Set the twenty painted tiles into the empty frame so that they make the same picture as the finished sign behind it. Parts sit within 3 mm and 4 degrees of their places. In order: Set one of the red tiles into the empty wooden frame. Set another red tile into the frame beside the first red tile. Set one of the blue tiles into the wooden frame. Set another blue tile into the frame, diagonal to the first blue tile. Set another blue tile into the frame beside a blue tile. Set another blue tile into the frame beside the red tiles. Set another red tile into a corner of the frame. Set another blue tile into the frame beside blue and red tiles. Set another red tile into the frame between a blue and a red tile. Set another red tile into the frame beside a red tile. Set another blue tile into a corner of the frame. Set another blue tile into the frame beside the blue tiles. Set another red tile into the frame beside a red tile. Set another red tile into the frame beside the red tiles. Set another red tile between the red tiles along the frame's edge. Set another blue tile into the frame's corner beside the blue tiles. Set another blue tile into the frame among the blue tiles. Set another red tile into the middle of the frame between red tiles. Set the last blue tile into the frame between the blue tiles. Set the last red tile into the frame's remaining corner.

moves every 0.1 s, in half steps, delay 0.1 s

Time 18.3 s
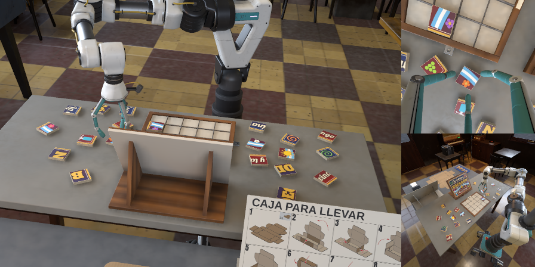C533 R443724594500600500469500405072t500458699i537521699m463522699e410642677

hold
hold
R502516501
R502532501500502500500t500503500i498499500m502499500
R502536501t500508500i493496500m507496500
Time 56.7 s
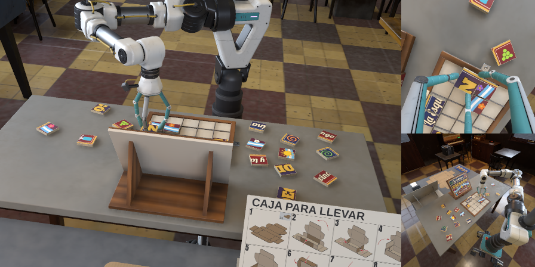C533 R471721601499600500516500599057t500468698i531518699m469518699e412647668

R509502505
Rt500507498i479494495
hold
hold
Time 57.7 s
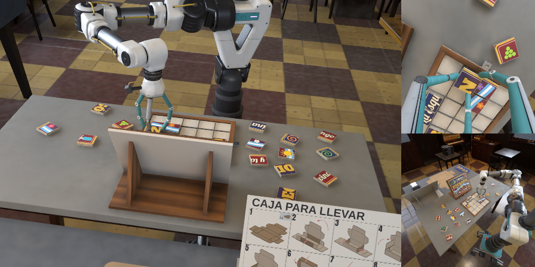C533 R473723602500600500513500599057t500468698i531519699m468518699e412648666

R502512501t500499500i501500500m499500500
Rt500498500i501501500m499501500
Rt500497500i501501499m499501499
Rt500497500i502501500m498502500
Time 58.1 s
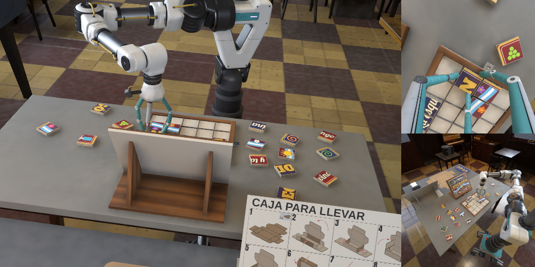C533 R473726601500600500513500599060t500467698i533519699m466519699e412648666

Rt500493501i505503500m496502500
Ri506503500m498501500
Rt500495501
Ri504502500
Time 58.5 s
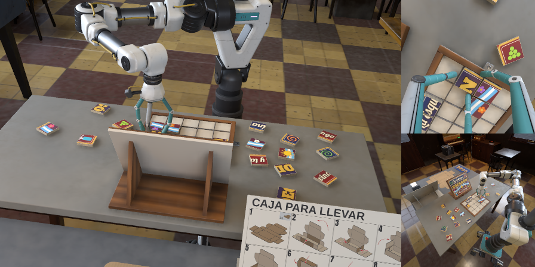C533 R473727601500600500513500599070t500460699i536521699m464521699e412648666

R501494503i503501501
R499486502t500499500
R495474502i500500501
R478464499i497498500
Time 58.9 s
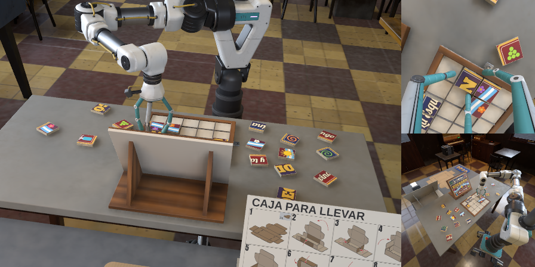C533 R472726601500600500513500599075t500458699i541523700m464521699e412648666

R456456496i496498499
R424456492500498500500
R399462487i499499500e487468555
R381472483e488470558
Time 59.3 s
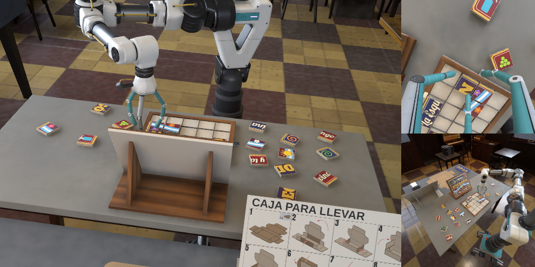C533 R464719600500600500512500599072t500458699i537521699m464521699e411645670

R372484482500498500500e491478548
R367494482
R367502482499498502500
R369514483499498502500
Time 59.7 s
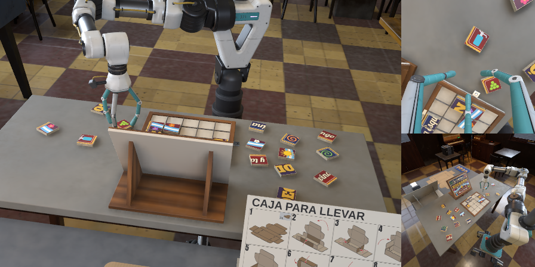C533 R443717597501600501511499599072t500458699i537521699m464521699e409640679

R375522482
R393528485499498502500
R416530489
R447522495
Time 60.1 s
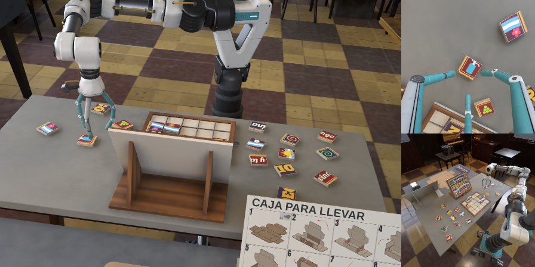C533 R423721593500600500510499599072t500458699i537521699m464521699e409638682

R473514499
hold
hold
hold
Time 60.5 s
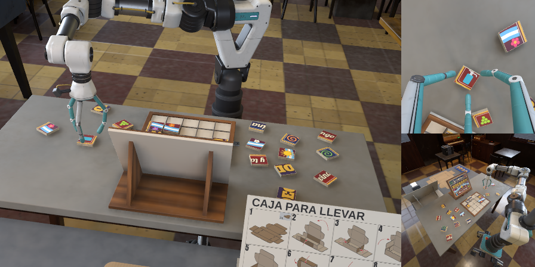C533 R417724593500600500510500600072t500458699i537521699m464521699e409638682

hold
R503516499
R504534498t500503500i497499500m502499500
R504538500500502500500t500508500i493496500m507496500
R504526500t500501500i499500500m501500500
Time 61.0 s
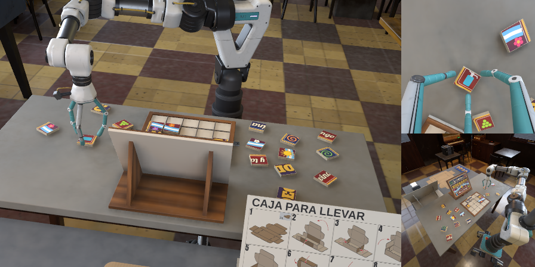C533 R418728592500600500510500600069t500459699i536520700m465520699e409639681

R503512502t500504499i493496499m507496499
Rt500509498i487493497m513493497
Rt500515497i481490496m518489496
Rm517491496
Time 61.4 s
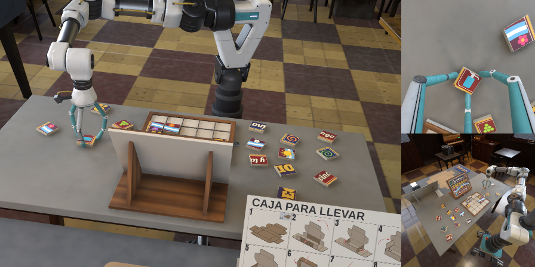C533 R418730592500600500511500599059t500466698i532518699m469517698e409639680

Rt500509498i482491496m517491496
Rt500508499i482491496m518492496
R502492501
R502478501i482492497
R507458504500498500500i481492496
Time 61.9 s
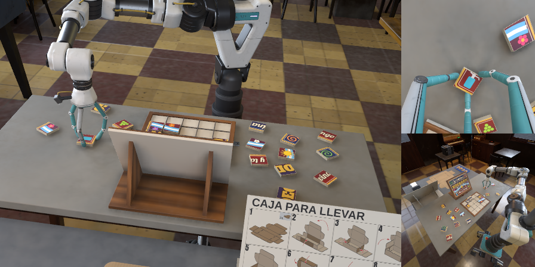C533 R418730592500600500511500599056t500468698i532517699m469516698e409639680

R517442507500494500500
R540436514498486499500e499500511
R571440522500474500500i481493496m518494496
R603452529500462500500
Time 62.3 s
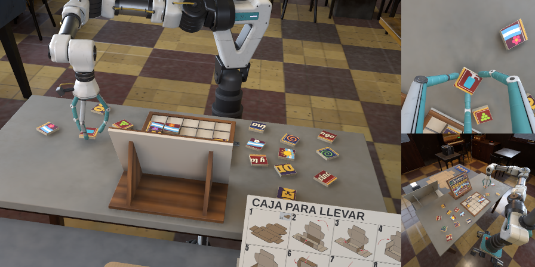C533 R421721593500600500506500600056t500468698i532517699m469516698e409638681

R627470535500452500500
R643486540500446500500
R650494544500444500500
R652496545501444498500
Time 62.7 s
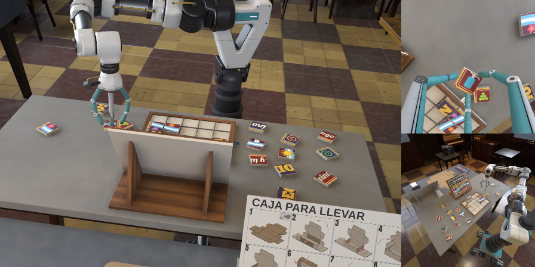C533 R442717599499600500479500598056t500468698i532517699m469517698e409638682

R653496543501444498500i480493496m519494497
R653498543501442498500
R653498543501442498500
R653498543501442498500
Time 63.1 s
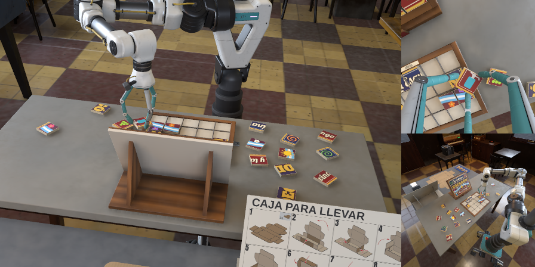C533 R467717605499600500448500586056t500468698i532517699m469517699e410642675

R653496546500444500500i480493496m520494496
R653496543500444500500
R653496543500444500500e560568378
R653498543501442498500e574566374
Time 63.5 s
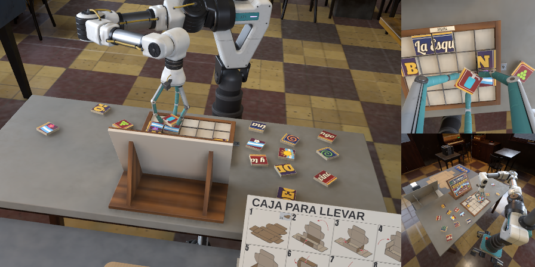C533 R492717612500600500424500564056t500469698i532518699m469518699e415652659

R652500545501442498500e592562371
R650506544501444498500e609562373
R648512543500446500500e618556378
R632518538500450500500i479494495m521494495e613534398
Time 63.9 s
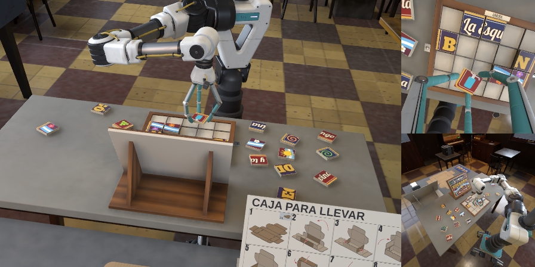C533 R517718619500600500407500536056t500469698i532518699m469518699e430664636

R609522534500458500500e592518423
R576518525501470498500e562508455
R544514516t500506499i480494496m520495496
R521506507
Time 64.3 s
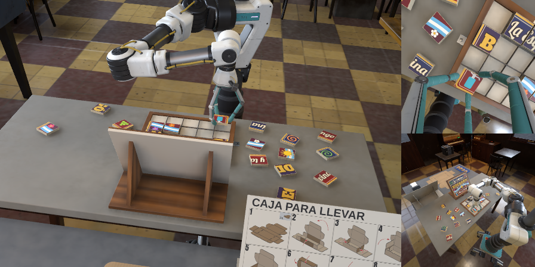C533 R534721624500600500401500514056t500469698i532518699m469518699e448669620

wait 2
Rt500505499
R501498503
Ri479495496
hold
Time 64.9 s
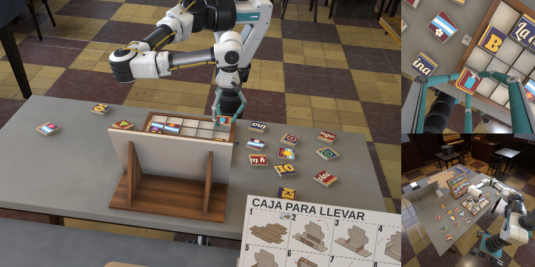C533 R536722624500600501401500513056t500469698i532518699m469518699e450669619

R501498503499498502500
R502506504
R502520504499500502500
R502526504t500502499i490497498m510498498
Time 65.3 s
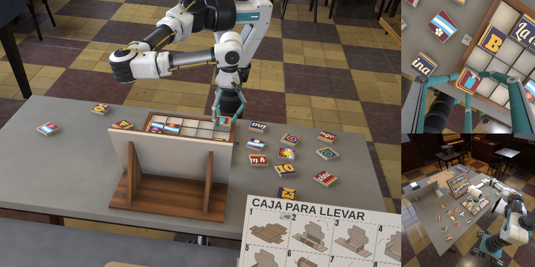C533 R536723624500600500401500512056t500469698i532519699m469518699e450670619

R502522504t500501500i500500501m500500501
R503512502t500499500i501501500m499500500
Rt500498500i501501500m499501500
Rt500497500i501501499m499501499
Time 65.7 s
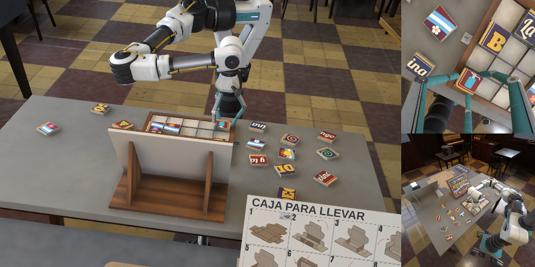C533 R536726624499600500401499513060t500468698i534520700m468519700e450671619

Rt500497500i502501500m498501500
Rt500493501i504502500m494502500
Rt500493501m493503501
Rt500494501i501501500m493503501
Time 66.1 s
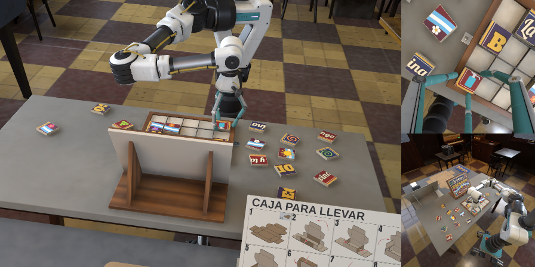C533 R536727624500600500401499512068t500462699i537521700m465520699e450672619

Ri499500500
R501498503t500498501m496502501
R498488503t500499500
R493476505
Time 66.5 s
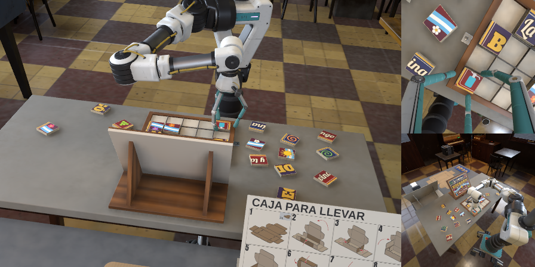C533 R536726624499600500401499512074t500457700i537522700m462522700e450671619

R473464508498502499500m501500500
R450456511498504499500m503498499
R413456520500506500500
R382462525500508500500m502499500
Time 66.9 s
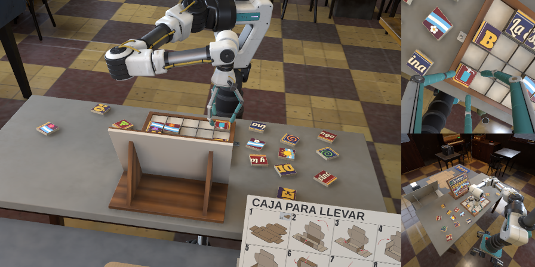C533 R531721625500600500401500514074t500457699i537522700m462522700e446669621

R361474529500508500500
R351484532500508500500
R346492532500510500500
R346494532501510503500
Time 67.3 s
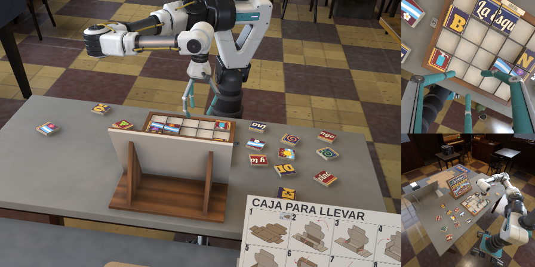C533 R508717629501600500402501518073t500457699i537522700m463522700e425659642

R346494532501510503500e420386735
R346496532499510502500e453390736
R344496531500510500500
R344496531500510500500
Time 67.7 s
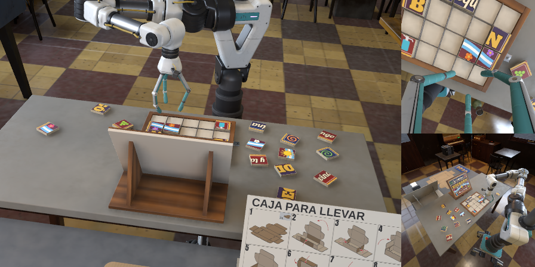C533 R482717634500600500403500524073t500457699i537522700m463521700e409642679

R344496531500510500500
R344498531499510502500e531452665
R344500531499510502500e533470641
R344504531499510502500e533484616
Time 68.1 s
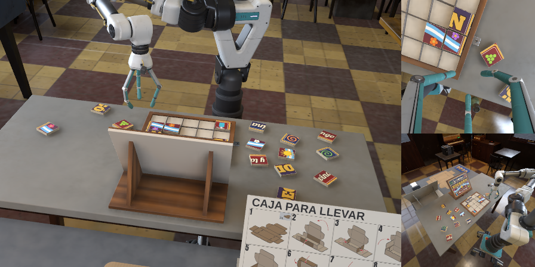C533 R456717639501600500404500529073t500457699i537522700m463521700e411629712

R347512530499508502500e529492590
R354522530499508502500e524498567
R377530527499508502500e515504543
R403532521e508508523
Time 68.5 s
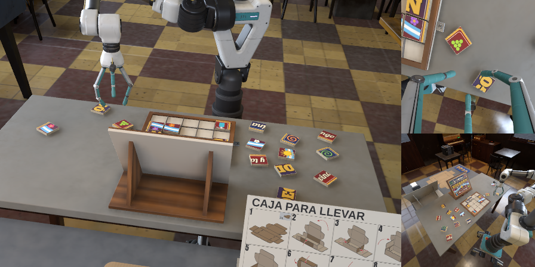C533 R431720644501600500406501534073t500457699i537522700m463522700e416627729

R439524514e502508508
R468516507501502503500e499508502
R489506503
hold
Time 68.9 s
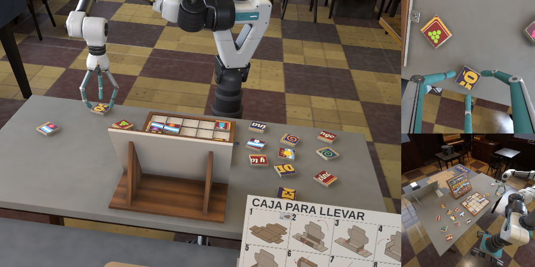C533 R420724646500600500407500536073t500457699i537522700m463522700e417627733

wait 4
R503498499
hold
hold
R503518499500502500500
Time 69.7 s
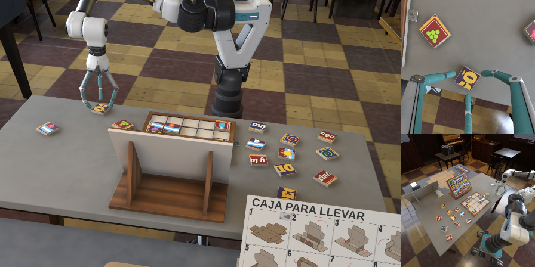C533 R420724646500600500407500536073t500457699i537522700m463522700e417628732

R502534501t500503500i498498500m503498500
R502538501t500508500i493495500m507496500
R502526501t500507500i495497500m505497500
R502512501t500504499i494497499m506496499
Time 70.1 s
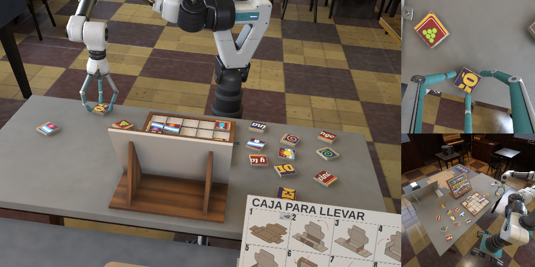C533 R420729646500600500407500537066t500461699i534520700m466520700e416628731

Rt500507498i488494497m512493497
R502504501t500512497i482490495m519490495
Ri482491496
hold
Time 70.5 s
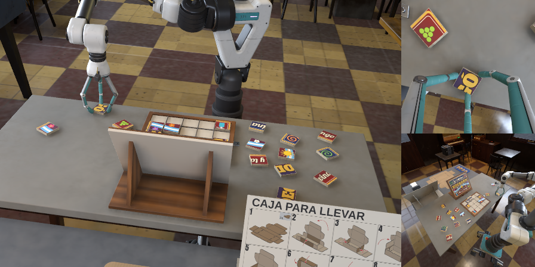C533 R420730646499600500407499537057t500467698i531517699m468517698e416629731

hold
R502486501m518492497
R504470500
R512450495498506499500
R523440488500512500500e499494497
R549440470500526500500
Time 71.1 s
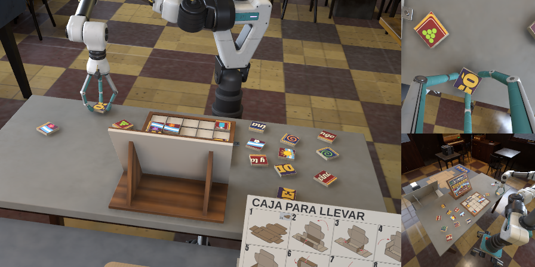C533 R420726645500600500407500538056t500467698i531516699m469517699e417627731

R573446452500540500500
R599462434500554500500
R615478423500562500500i482493497
R624492419500568500500e466520373
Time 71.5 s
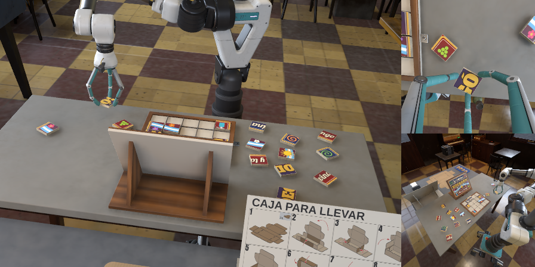C533 R430718639499600500417500555056t500467698i531516699m469517699e415626725

R628496416501570498500e469534360
R631498416498570499500e477548351
R631498416498572499500i482493496m519493496e485558344
R631500416498572499500e498570338
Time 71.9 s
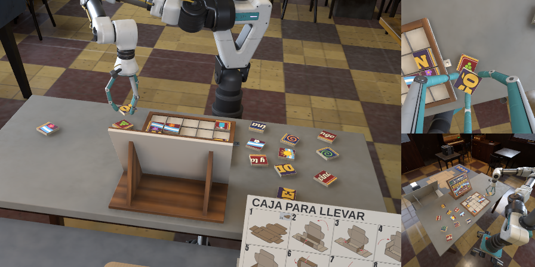C533 R450717625500600500444500583056t500468698i531517699m468517699e410630702

R631502416498572499500
R627508418498570499500
R622514422498568499500
R604520435498558499500t500508499i481494496
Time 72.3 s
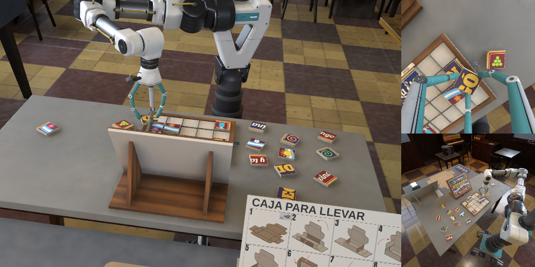C533 R472718610500600500481500598056t500468698i531517699m469518699e410643674

R581522450500546500500
R552516470500528500500
R528510486498516499500
hold
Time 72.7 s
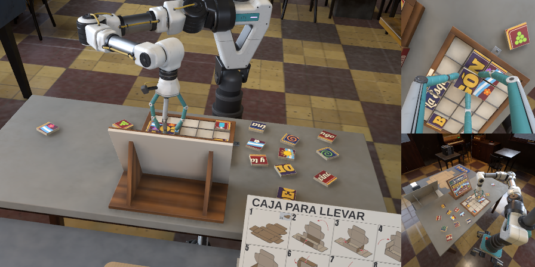C533 R486722600500600500509500600056t500468698i531517699m469518699e417656655

hold
R503498502
hold
hold
hold
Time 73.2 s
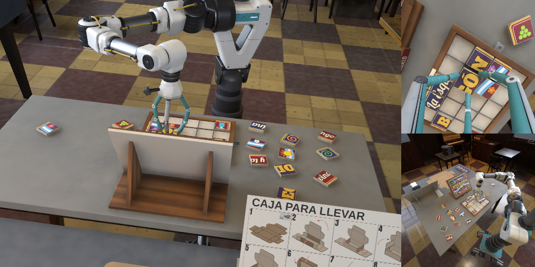C533 R488722599500600499512500599056t500468698i531517699m469518699e417656654

Rm520493495
hold
R500496504
Ri480494495
hold
R502498504502500501500
R502498504
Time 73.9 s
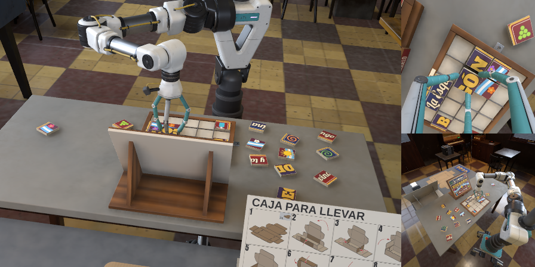C533 R488722600500600499512500599056t500468698i531517699m468518699e417656654

hold
R501496503
R501502503
R501510503500502500500
R501516503t500503499i490497498m510497498
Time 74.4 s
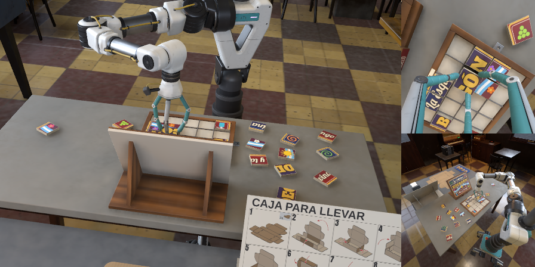C533 R488722600500600500512500599056t500468698i531517699m468518699e418656654

R502514501t500501500i500500501m500500501
R502508501t500499500i501500500m499500500
Rt500498500i501501500m499501500
Rt500497500i501501499m499501499
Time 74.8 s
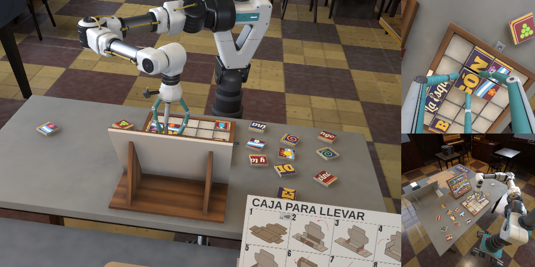C533 R487725600500600501513499599059t500468698i532518700m467519700e417657654

Rt500497500i502501500m498501500
Rt500493501i505503500m497502500
Ri506504500
Rt500495501i506504501
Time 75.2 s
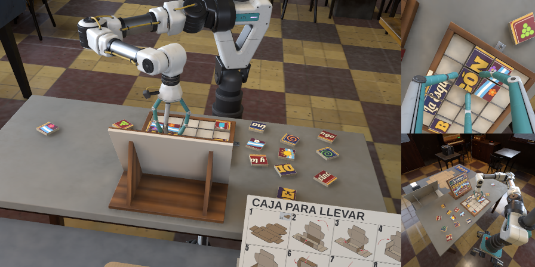C533 R487725600500600500513500599065t500463699i534519699m465520699e417657654

hold
R501496503i503502501
R499488502
R494478503i502501500
R473468503498504499500i499499500
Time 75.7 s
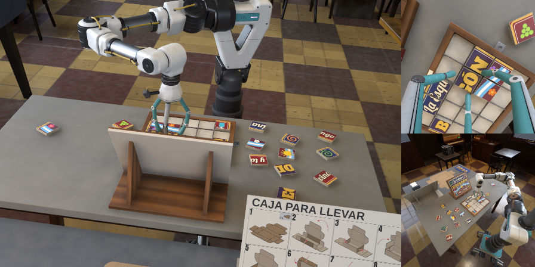C533 R487725600500600501513499599074t500458700i540523700m464521699e417657654

R448462507497508501500i497498500
R410462509500512500500
R378466511500516500500
R357476513500518500500
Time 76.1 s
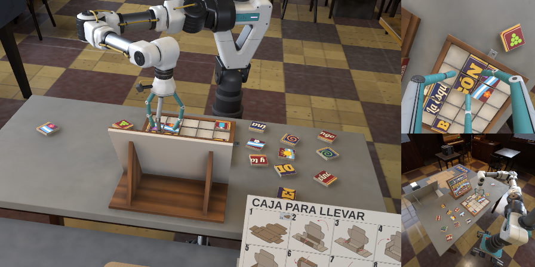C533 R480720600500600500517500599072t500458700i538522700m464521699e414652660

R345486513500520500500e474434610
R341492513499522502500
R341494513499522502500
R340498515499522502500
